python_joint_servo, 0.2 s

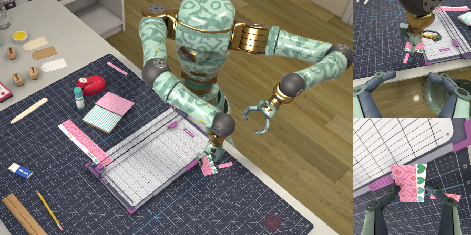R joints 107 -8 -101 60 94 -87 -54, 471 94 777, 7 -12 -99, -52 84 -14, 35, tips 0 -23 96, 0 23 97. L joints 132 84 -109 128 -75 53 -98, 399 192 889, 46 -54 -71, -76 -64 0, 42, tips 0 27 84, 0 -26 85. Torso joints 192. Camera 1195 85 1838, -63 -9 -77, -20 98 5
right.servo_j([1.866, -0.138, -1.761, 1.047, 1.639, -1.527, -0.943])
right.gripper.move(0.035)
right.move_thumb(0.000, -0.023, 0.096)
right.move_index(0.000, 0.023, 0.097)
left.servo_j([2.310, 1.468, -1.901, 2.228, -1.308, 0.919, -1.708])
left.gripper.move(0.042)
left.move_thumb(0.000, 0.027, 0.084)
left.move_index(0.000, -0.026, 0.085)
torso.move(0.192)

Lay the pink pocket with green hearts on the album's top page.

right.servo_j([1.870, -0.141, -1.757, 1.041, 1.641, -1.532, -0.948])
right.gripper.move(0.033)
right.move_index(0.000, 0.022, 0.097)
